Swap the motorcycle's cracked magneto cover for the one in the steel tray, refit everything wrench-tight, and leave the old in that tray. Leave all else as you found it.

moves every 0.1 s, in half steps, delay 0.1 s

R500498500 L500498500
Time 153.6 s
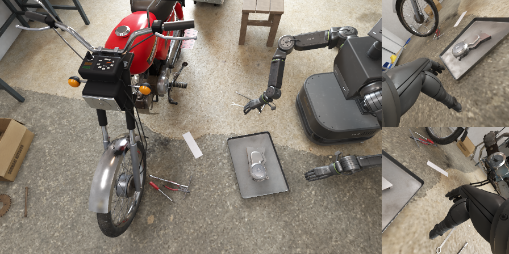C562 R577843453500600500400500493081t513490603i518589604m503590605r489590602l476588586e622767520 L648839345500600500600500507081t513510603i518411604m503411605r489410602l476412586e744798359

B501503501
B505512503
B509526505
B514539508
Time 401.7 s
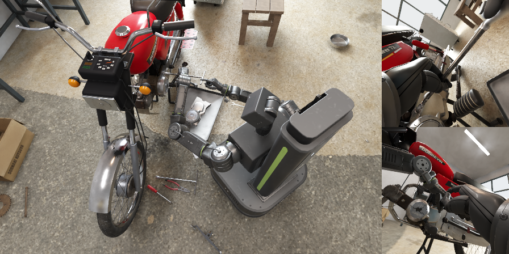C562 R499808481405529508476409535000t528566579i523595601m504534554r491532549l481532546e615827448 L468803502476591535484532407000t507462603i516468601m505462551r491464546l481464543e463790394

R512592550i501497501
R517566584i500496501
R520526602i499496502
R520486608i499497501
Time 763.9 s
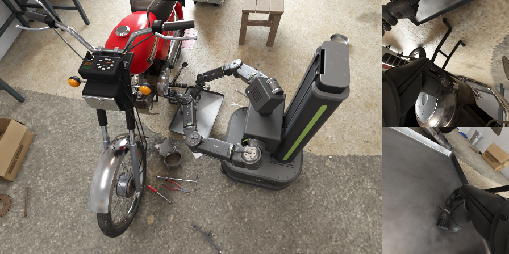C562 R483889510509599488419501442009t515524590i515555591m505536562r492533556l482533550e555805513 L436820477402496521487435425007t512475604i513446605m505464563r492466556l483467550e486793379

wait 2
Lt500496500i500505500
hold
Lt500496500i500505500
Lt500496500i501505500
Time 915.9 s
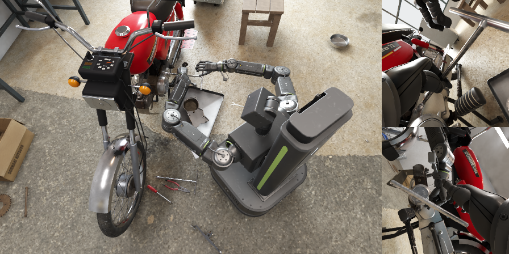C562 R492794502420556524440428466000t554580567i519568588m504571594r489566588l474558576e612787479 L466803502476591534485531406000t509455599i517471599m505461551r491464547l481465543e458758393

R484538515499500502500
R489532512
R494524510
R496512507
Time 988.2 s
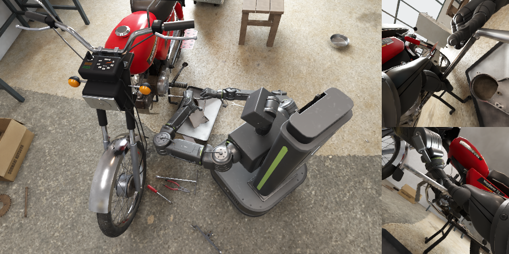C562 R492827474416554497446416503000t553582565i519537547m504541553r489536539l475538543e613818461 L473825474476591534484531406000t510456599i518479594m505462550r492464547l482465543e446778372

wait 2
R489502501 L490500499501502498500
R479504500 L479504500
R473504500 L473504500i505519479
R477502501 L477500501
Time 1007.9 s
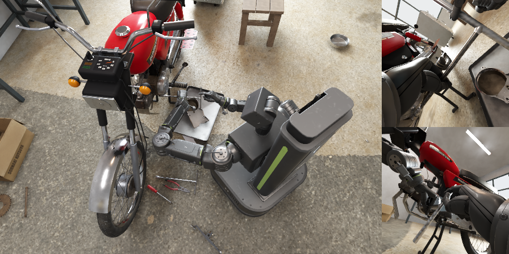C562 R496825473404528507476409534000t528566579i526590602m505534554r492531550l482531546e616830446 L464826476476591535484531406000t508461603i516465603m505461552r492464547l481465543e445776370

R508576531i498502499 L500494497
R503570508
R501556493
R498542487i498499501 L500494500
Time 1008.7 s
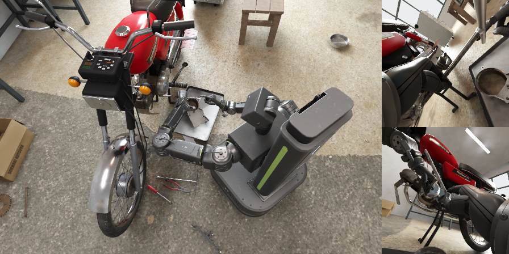C562 R497842477404528507476409535000t528566579i523596601m505534554r492531550l482531546e612827451 L463826475476591535484532407000t508461603i516465603m505462552r492464547l481465543e445776370

Ri500496502
Ri500495501
hold
R500502494i501496501
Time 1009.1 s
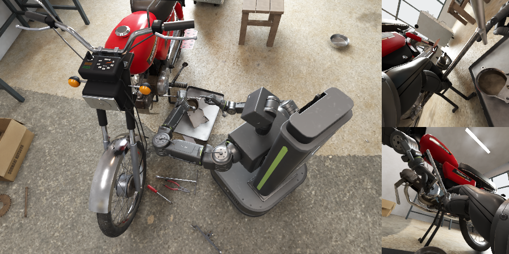C562 R497842477404528507476409535000t528566579i523592602m505534554r492531550l482531546e612827450 L463826475477591535484532407000t508461603i516465603m505462552r492464547l481465543e445776370

R496514478
R491524452
R486522424 L500494500
R484504406i501498501
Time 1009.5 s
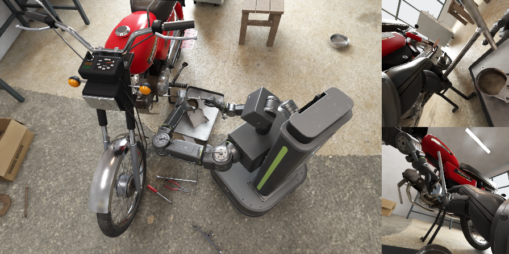C562 R496845472404528507476409535000t528566579i524592602m505534554r492531550l482531546e612829449 L463826475477591535484532407000t508462603i516466602m505462552r492464547l481465543e445776370

R484474409 L500496500
R486446424e511522460 L500498500499502502500
R491432452500498500500i502500500e512512474
R496432478
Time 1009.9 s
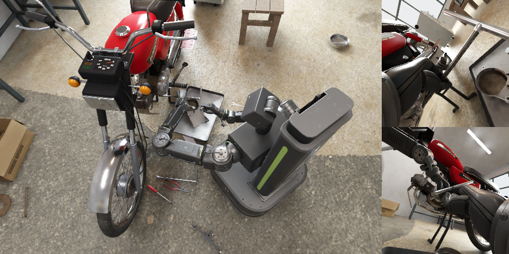C562 R494840458404529507476410535000t528566579i523589603m505534554r492531550l482531546e613834440 L463826475476591535483532407000t508462603i516466602m505461551r492464547l481465543e445776370

R500442497 L500498500500500500500
R502454507i501502499
R502466513
R502476513i500503499 L500500500
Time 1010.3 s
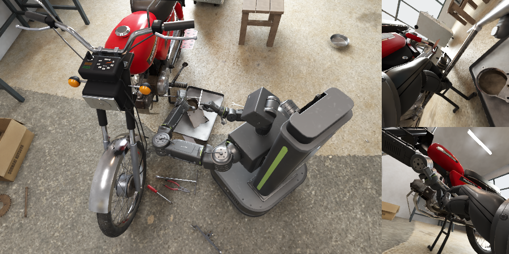C562 R494831457404529507475410535000t528566579i525589603m505534554r492531550l482531546e614835438 L463825475476591535483531407000t508462603i516466602m505461551r492464547l481465543e445775370

R502486510i499504498
Ri499505498
hold
hold
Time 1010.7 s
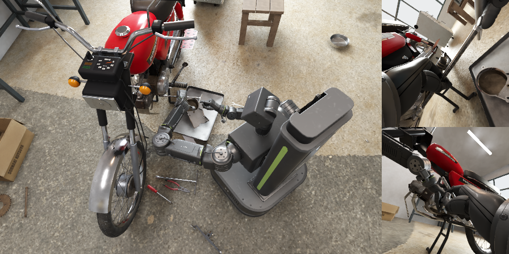C562 R494829458404528506475409535000t528566579i525591602m505534554r492531550l482531546e614834438 L463826476476591535483531407000t508461603i516466603m505461551r492464547l481465543e445775370

Ri499504499
hold
R500496503
R500492506
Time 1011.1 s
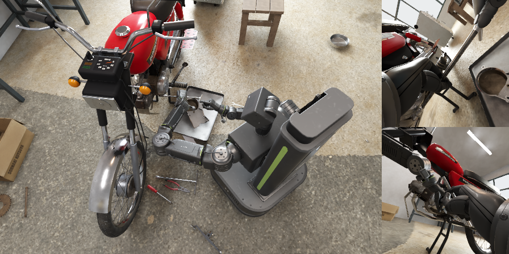C562 R494829459404528507475409535000t528566579i524593602m505534554r492531550l482531546e614834438 L463826476476591535483531407000t508461603i516465603m505461552r492464547l481465543e445775370

R502490510
R502488510500502500500
R504488511i499501499
R502488510
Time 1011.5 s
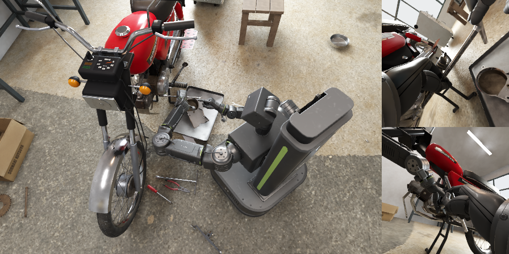C562 R494828460404528507476409535000t528566579i525593602m505534554r492531550l482531546e614834439 L463826476476591535483531407000t508461603i516465603m505461551r492464547l481465543e445775370

R502490513i499502499
R502492513i499502499
R502494515
R504494514
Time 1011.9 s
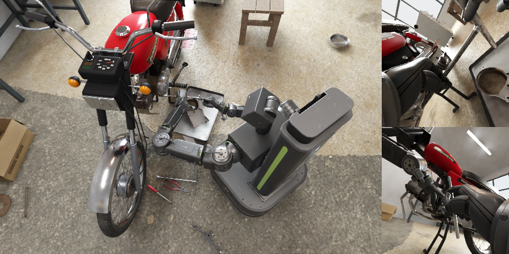C562 R494826462404529507476409535000t528566579i524593602m505534554r492531550l482531546e615834439 L463826476476591535483531406000t508461603i516465603m505461552r492464547l481465543e445775370

R504494514
R504494514
R504494514
R502496515
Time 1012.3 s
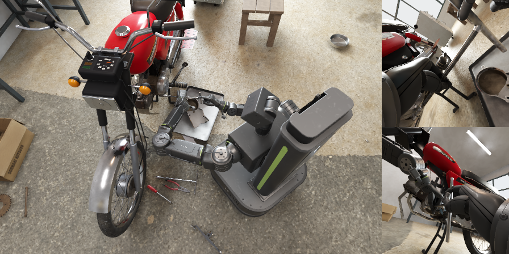C562 R495826464404529507476409535000t528566579i525593601m505534554r492531550l482531546e615833441 L463826476476591535483531406000t508461603i516465603m505461552r492464547l481465543e445775370

R502498515i498501500
R502500515
R504502514
R504502514
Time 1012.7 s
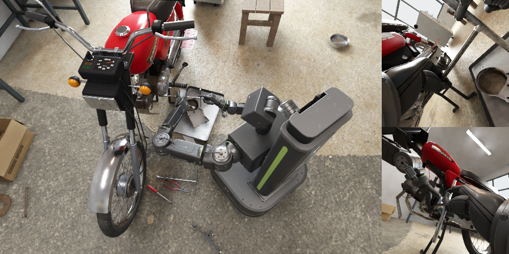C562 R495825467404528507476409535000t528566579i524593602m505534554r492531550l482531546e615832443 L463826476476591534483531406000t508461603i516465603m505461552r492464547l481465543e445775370

R504502514
R502502513
R502504513
R502506513i499500500
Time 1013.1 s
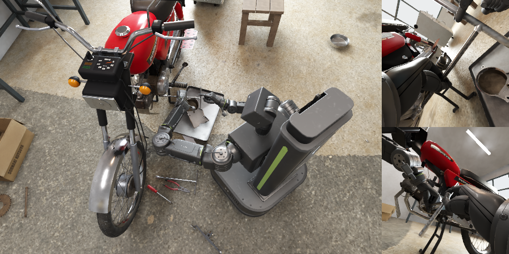C562 R495826469404528507476409535000t528566579i524593602m505534554r492531550l482531546e615830445 L463826476476591534483531406000t508461603i516465603m505461552r492464547l481465543e445776370

R504508514
R504506511
R504506511i498499500
R504508511
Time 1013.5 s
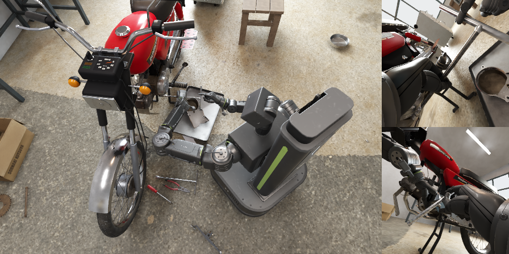C562 R496827471404529507476409535000t528566579i525593601m505534554r492531550l482531546e615829447 L463826476476591534483531406000t508461603i516464603m505461552r492464547l481465543e445776370

R502510510
R503512508i498499501
R502512507i498498501
R503512508
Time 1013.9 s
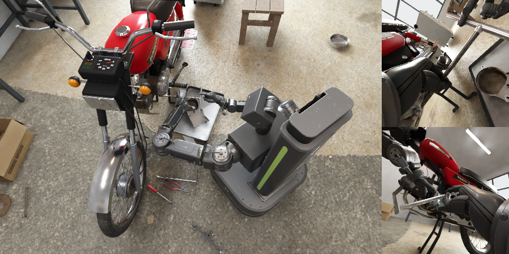C562 R496829473404528507476409535000t528566579i525594601m505534554r492531550l482531546e615828448 L463826476476591534483531406000t508461603i516464603m505462552r492464547l481465543e445776370

R502512507
R502512507 Lt509493498
R502514504i497496502
R501496498500500500500i496495502 L501498498500500500500
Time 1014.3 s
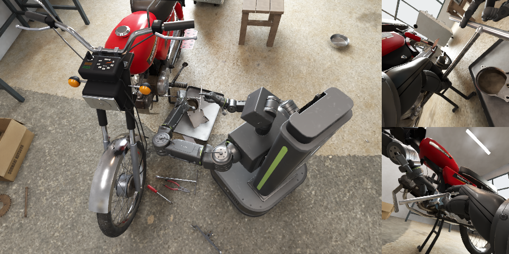C562 R496831474404528507476409534000t528566579i526595601m505534554r492531550l482531546e615828449 L463827476476591534483531406000t508461603i516463603m505462552r492464547l481465543e445776370

R501492498 L501496498
Ri495494502
hold
hold
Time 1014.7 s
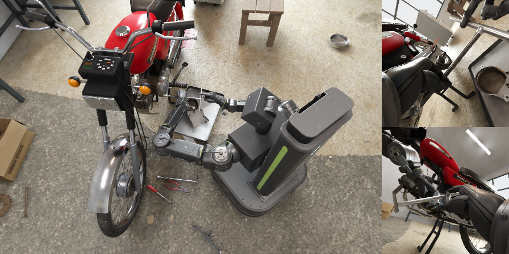C562 R496830474404528507476409534000t528566579i523591602m505534554r492531550l482531546e615828449 L463827476476591534483531406000t508461603i516464603m505462552r492464547l481465543e445776370

Ri498498501
R503498500 Lt510489496i502512494m500500502r500500501
R515492495 L500492497t511474486i505526482m500501503r500501502l501501501
R528482490503498497500i499499501 L498490499t514462470i509536465
R528470490514496491500 Lt516458463i511536460m500500502
R517460493527494484500 Li509533464m500500502r500499499l500499500
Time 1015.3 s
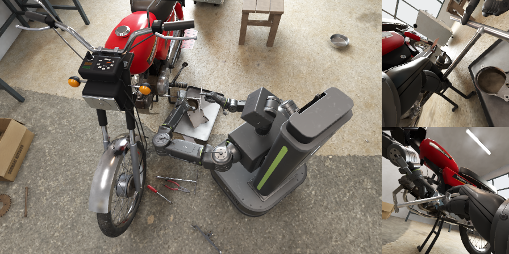C562 R498830473405529507475409534000t528566579i523592602m505534554r492531550l482531546e617827449 L463827476476591534484531406000t508459602i516468601m505462552r492465548l482466543e445776370

R504456495535490478500i499497501 Lt514462466i507527472m500500502
R497454497540490476500i501501499 Li506525476l500499499
R493454499540490476500i502502499
R491456498540490476500 Li507527472
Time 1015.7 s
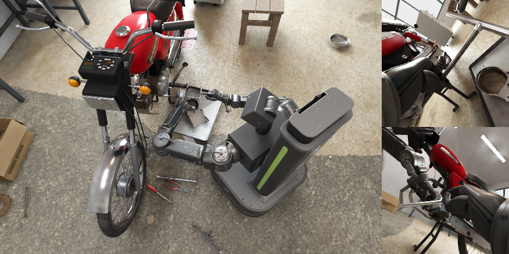C562 R500824472407537509465408519000t528566579i522589604m505534554r492531550l482531546e621823453 L463826476475591534484531406000t510456600i517472598m505461551r492464548l482465543e445776370

R491456498540488476500
R491456498541488475500
R491456498541490475500 Li507526473
R493456496538490475500
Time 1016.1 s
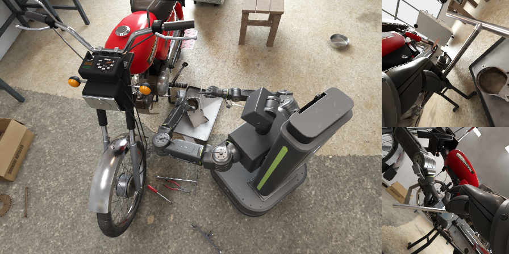C562 R499816472413548514451413492000t528566579i524592602m505534554r492531550l482531546e621816461 L463826476476591534484531406000t510456600i517472598m505461551r492464547l482465543e445776370

R493462496533492478500 Li507525475
R496470499524492484500
R497482497516496490500
hold
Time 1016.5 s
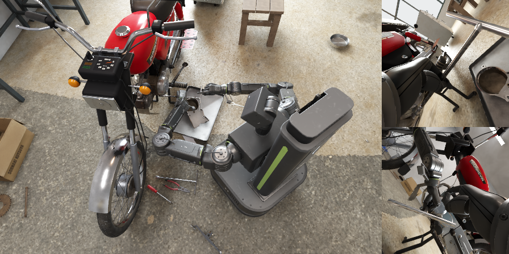C562 R498810472419556520441424473000t528566579i524592602m505534554r492531550l482531546e620807468 L463826476476591534484531406000t510456600i517472598m505461551r492464547l482465543e445776370

hold
R500498500
Lt513462466i506525476
hold
Rt501500500i500502499
Rt508504499i500509496m500498512r500499505l500500501
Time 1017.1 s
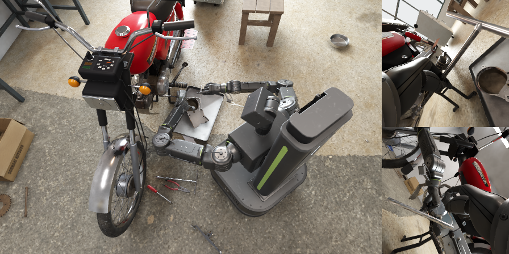C562 R497809472420556521440426470000t528566579i524592602m505534554r492531550l482531546e620805469 L463826476476591534484531406000t509456600i517472599m505461551r492464547l482465543e445776370

Rt515511495i499519488m499517543r499504531l500499514
Rt517516489i498522485m499563549r496540551l494516537 Lt514462465i507526475
Rt512517484i498519483m499594520r494581534l486554536
Rt505513484i499511489m500576494r495582505l483567515
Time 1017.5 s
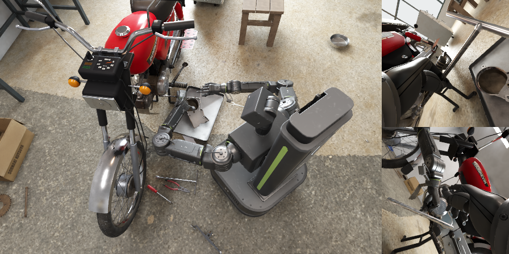C562 R497809472420556521440426470000t545577574i523613590m504567606r490547594l480535573e620805469 L463826476476591534484531406000t509456600i517472599m505461551r492464547l482465543e445776370

Rt500507491l490553493
Rt499504495i500501498m500508493l498518492 Lt513462466i507525473
Rt501500500i499487507m500494504r500501499l500506495 Li507525474
Rt503497504i498467510m500473510r501484508l501495502 Li507523475
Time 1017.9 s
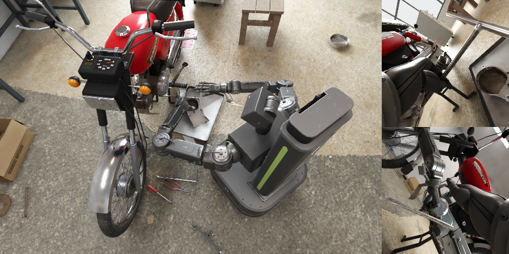C562 R497809472420556521440426470020t548588561i522617586m504623591r486616587l467595579e620805469 L463826476476591534484531406000t509456600i517473598m505461551r492464547l482465543e445776370

Rt501496505i498457504m500457506r502465508l504481505 Li507521478
Rt505494505i498466496m500458497r503457500l506467502 Li507521477
Rm500475494r502467494l505471497 Lt512463467i507519478
Ri500493496l503481493 Lt512464469
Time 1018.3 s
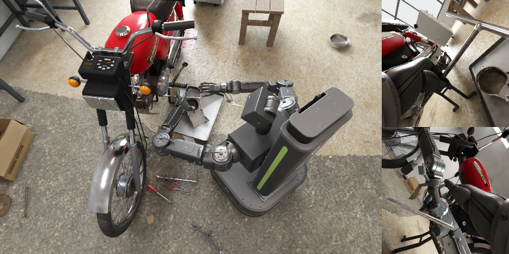C562 R497809472420556521440426470000t551583566i519572591m504577597r489575594l472570583e620805469 L463826476476591534483531406000t510455599i517474596m505461551r492464547l482465543e445776370

Ri500497498m500496498r500495497 Li507517481
Rt501499500 Lt511466471i507515482
R492506503500498500500 Li506516484
R475518510502496501500 Lt511467471i505516486
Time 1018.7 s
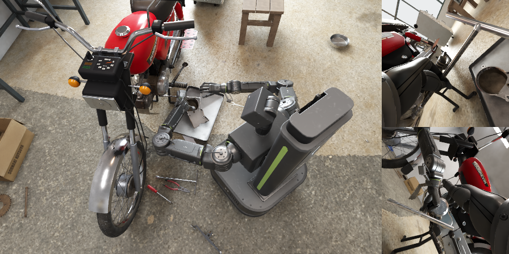C562 R497809472420556521440426470000t553581567i519568588m504571594r489566589l474558576e620805469 L463826476475591534483531406000t510452598i518474594m505461552r492464547l482465543e445776370

R454536519504494501500l499500500 Lt512467470i505516487
R439552524506494502500 Li505518485
R439558527504494501500 Lt512467469i505520483
R455554524
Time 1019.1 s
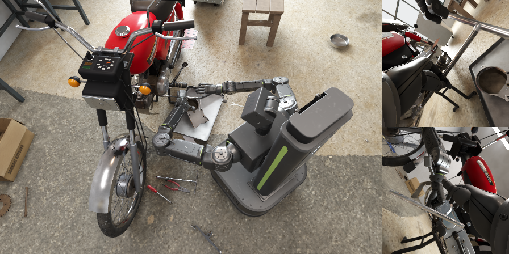C562 R491815475419555520441426467000t554580567i519568588m504570594r489566589l473558576e614802472 L463826476475591534483531406000t510452598i517472597m505461552r492464547l482465543e445776370

R473544522503498500500 Lt513466469i506522481
R487534515 Lt513466470i507522479
R494522510 Li506522480
Lt513466468i506522480
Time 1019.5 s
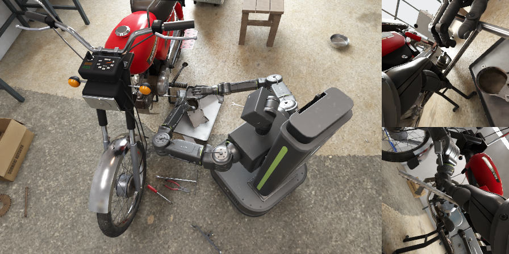C562 R485823478419555519442426465000t554580567i519568588m504570594r489566589l473558576e606799474 L463826476475591534484531406000t510452598i517472598m505461551r492464547l482465543e445776370

Lt514465466i505522482
R500500500
Ri500489494m500488493r501488494l502491495 Li506524479
Li507527475
Ri500490494m500489493r500489493l501492494
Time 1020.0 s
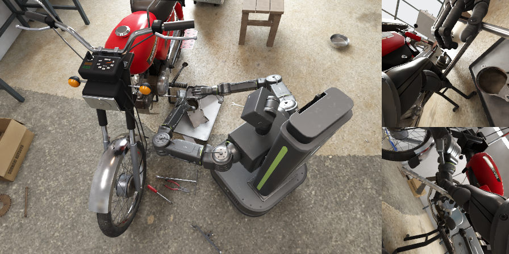C562 R484825479419555520442427465000t554580567i519565587m504568592r489563588l474556575e605799474 L463826476475591534484531406000t510453599i516469600m505461551r492464547l482465543e445776370

Ri499491492m500490492r500491492l500493493
Ri499492492m500491491r500492491l500494493 Lt514463463i506524478
Ri500493492m500493491r500493491l501495493
Ri500495492m500494491r500495491l501496492 Lt515462461
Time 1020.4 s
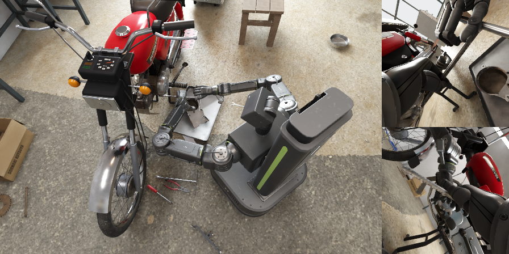C562 R484825479419555520442427465000t554580567i519553579m504554583r490550579l474546568e605800474 L463826476475591534484531406000t510455600i517471599m505461551r492464547l482465543e445776370

Ri500495491m500495490r500495491l500497492
Ri500495491m500494490r500495490l500496492
Ri500495491m500494490r500495490l500496492 Lt513463466i508529468
Ri500496491m500495490r500496490l500497492 Li508528469
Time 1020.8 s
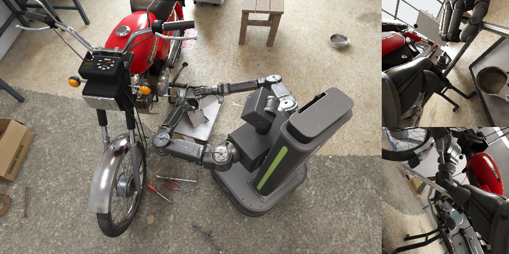C562 R484825479419555520442427465000t554580567i519545566m504545569r490542565l475540557e605800474 L463826476475591534483531406000t510455599i517472599m505461551r492464547l482465543e445776370

Ri501500500m501500500r501500500l501500500 Lt514462464i507526473
Ri500500499m500500499r501500500l501500500 Li507525474
Ri500500499m500500499r500500499l500501500 Li507525475
Rm500500498r499500498l499500499
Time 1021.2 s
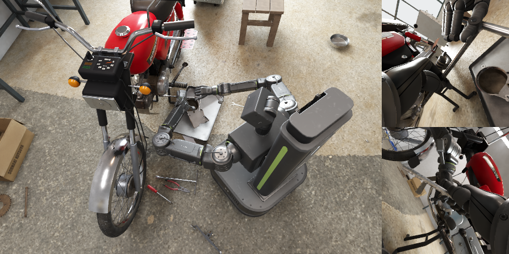C562 R484825479419555520442427465000t554580567i519542562m505542563r490540560l476538552e605800474 L463826476475591534483531406000t510455599i517473598m505461551r492464547l482465543e445776370

Ri500500497m500500497r499500498
Ri500500497m500500496r500500497l500500499
Ri500500497 Lt513464466i507526473
Ri500500496m500500496r500500496l500500498
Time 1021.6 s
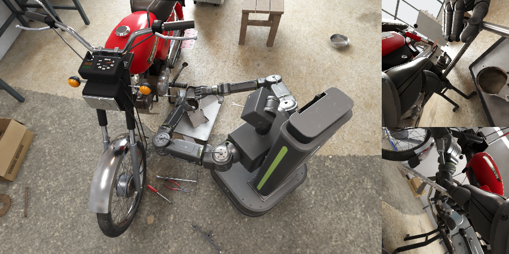C562 R484825479419555520442427465000t554580567i519542559m504542559r490539557l475538551e605800474 L463826476475591534484531406000t510454598i517473598m505461551r492464547l482465543e445776370

Ri500500496m500500496r500500497
Ri500500496m500500496r500500497l500500498 Lt513465468
Ri500500496m500501496r500501497
Ri500500496m500501496r500501497l500500498
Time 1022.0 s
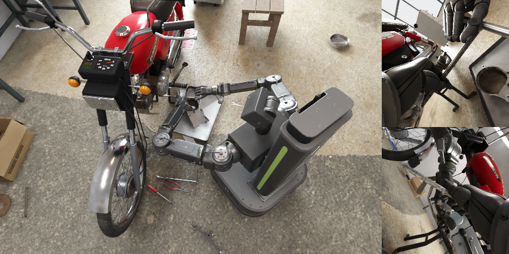C562 R484825479419555520442427465000t554581567i519541558m504542555r490539552l475538549e605800474 L463826476475591534484531406000t510453597i517473598m505461551r492464547l482465543e445776370

R501498498m500501496r500501497
Ri500500496m500501496r500501497
Rm500501496l500500499
R501498498i500500496m500501496r500501497l500500499 L500496497t513466470i507525474
R498496493497500500500m500501496 L498496496
R498494487493500502500i501500496r499501497l500500499 L498494493
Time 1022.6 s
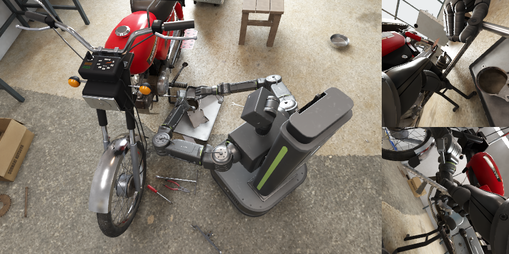C562 R484825479419555520442427465000t554581566i519539556m504541553r490539549l475538546e605800474 L463826476475591534484531406000t510452597i517474597m505461551r492464547l482465543e445776370

R496496486483500504500i501500496m500501496r499501497l500500499 L497494495
R496500489471500506500
R497504492461498508500i500501496m500501496r500501497l500500499 L497496497
R495508493454498507500i500501496r500501497 L496498499
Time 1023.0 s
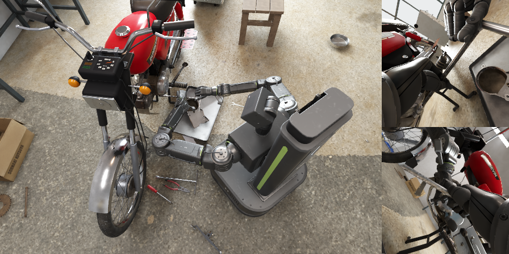C562 R484824478418555518443424469000t554581566i519538554m504540553r489538548l475538546e605802473 L462826475475591534484531406000t510453598i517473598m505461551r492464547l482465543e445776369

R494508492451498508500i500501495r500501497l500500499 Lt513465468i507525474
R495506490448498508500m500502495r500501497 L496496499
R495506488445496508500l500501499
R495506488441496510500t498501500i501504494r500502497e485496502
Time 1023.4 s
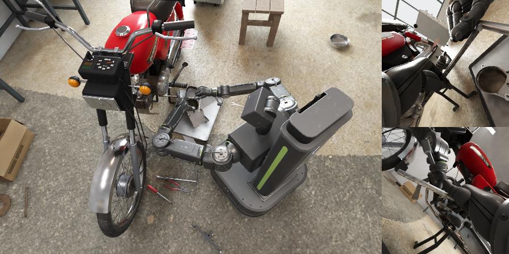C562 R483825477416554507446417486000t554580567i518535555m504539553r489537547l475538545e604804472 L462826475475591534483531406000t510453599i517473598m505461551r492464547l482465543e445776370

R495504488438494510500t496502499i501504493r500502497e483494504 L496492499
R495502488435494510500t495503499l500500499
R495502485435492510500t495502499r500503496 L496488499t513464466i507526472
R496500483433492510500t496502499i502507491m501504493
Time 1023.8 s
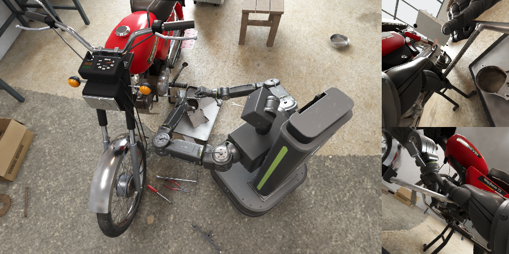C562 R483825475413549495451413509000t551582566i517531557m503537555r489535546l475538544e603805471 L462826475475591534483530406000t510454599i517472598m505461552r492464547l482465543e445776370

R496496483429492512500l500501499 L495486496
R499490483426490512500t498501499r501504497 L495484496
R500486484426490515500r501504497 Lt511466471i508527470
R502486486426490515500 L497482497
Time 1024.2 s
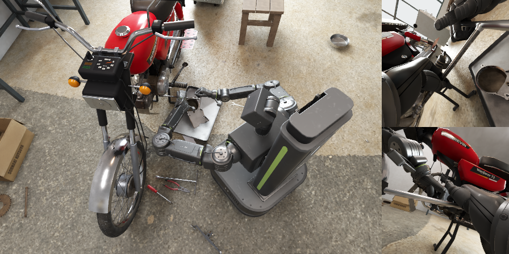C562 R483824474411543484454416530000t547584566i515526560m503535557r489534542l475538544e603807470 L462826475475591534483530406000t510454599i517473598m505461552r492464547l482465543e445776370

R501488487425492516500t499500500r500504497 L496482499
R502492489425492516500i505513484 L494480498
R502498489425492516500 Li507527471
R501502487430490516500 L495474496
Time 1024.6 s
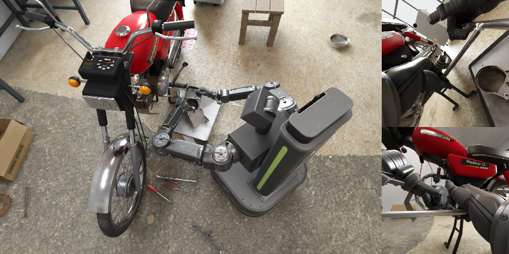C562 R483821473409532473458426552000t545584565i517533557m499530562r487532540l475537544e604809469 L462827475475591533483530406000t509455600i517473597m505461552r492464547l482465543e445776370

R499506489443492514500i501502498
Ri500502499l500502498
R501508487468492509500i500502499
Ri500502499
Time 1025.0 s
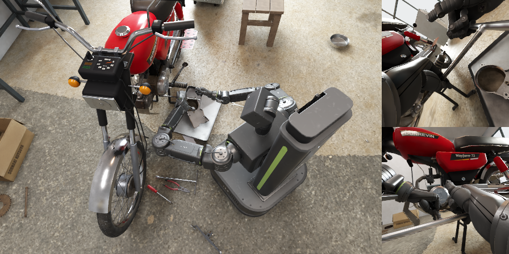C562 R483820473408523468461435565000t545584565i519538547m502535559r485529543l475536545e604810468 L462827475475591533484530406000t509455600i517472598m505461552r492464547l482465543e445776369

Rm500501496
Ri500502499
Rm500502496
Rm500502496
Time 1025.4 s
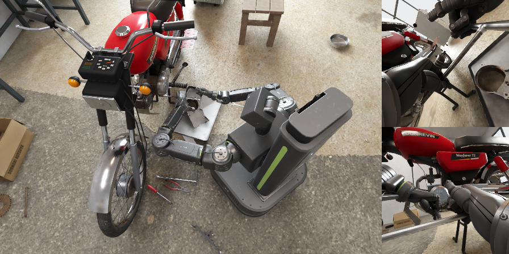C562 R483821473409523467460435565000t545584565i519539547m504539548r485529543l474536545e604810468 L462827474475591534484530406000t509455600i517472598m505461552r492464547l482465543e445776369

Ri501502499 Lt512464469i508527471
hold
R498506490465492509500
R499504492457492513500 L498466499
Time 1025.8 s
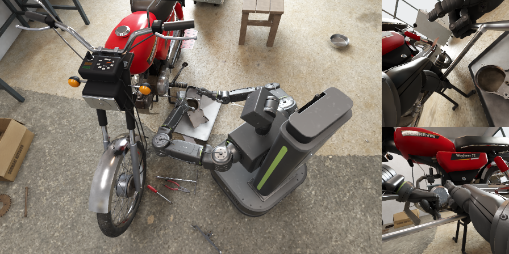C562 R483821473409523467460435565000t545584565i520539547m504538546r485529543l474536545e604810468 L462827474475591534484530406000t509455600i517472598m505461552r492464547l482465543e445776369

R499504492448494513500 L497466497
R499506492443494514500e487504497 L498466496
R498506490443494514500
R499508489446492514500 Li508528470
